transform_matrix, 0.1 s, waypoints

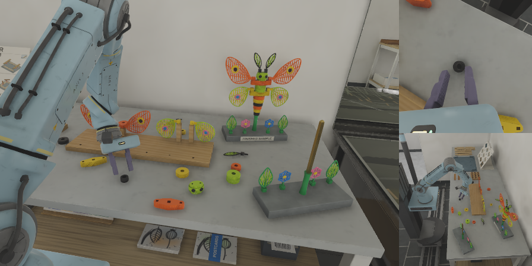R 438 -6 32, -44 -36 -82, -64 77 0, 31. Base. Camera -126 -317 464, 88 13 -45, 16 -99 4
matrix: -0.628 -0.640 -0.442 0.438 -0.527 0.768 -0.364 -0.006 0.572 0.004 -0.820 0.032; gripper: 0.031
base: 0.000 0.000 0.000

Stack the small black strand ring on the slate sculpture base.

matrix: -0.628 -0.641 -0.441 0.433 -0.523 0.768 -0.370 -0.010 0.576 -0.001 -0.818 0.024
